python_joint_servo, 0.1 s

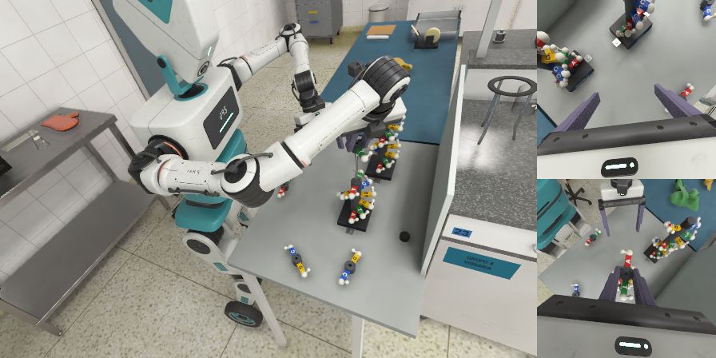R joints 99 14 -70 52 -68 105 -69, 527 -34 298, -21 42 -88, 90 44 0, 29. L joints 103 55 -105 129 -97 65 31, 405 145 110, 23 -23 -95, -71 -71 0, 128. Torso joints 383. Base. Camera 575 -639 780, -34 65 -68, 94 29 -20
right.servo_j([1.731, 0.246, -1.229, 0.906, -1.188, 1.825, -1.204])
right.gripper.move(0.029)
left.servo_j([1.794, 0.958, -1.833, 2.254, -1.688, 1.138, 0.542])
left.gripper.move(0.128)
torso.move(0.383)
base.move(0.000, 0.000, 0.000)

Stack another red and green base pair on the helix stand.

right.servo_j([1.695, 0.264, -1.236, 0.947, -1.199, 1.795, -1.206])
right.gripper.move(0.020)
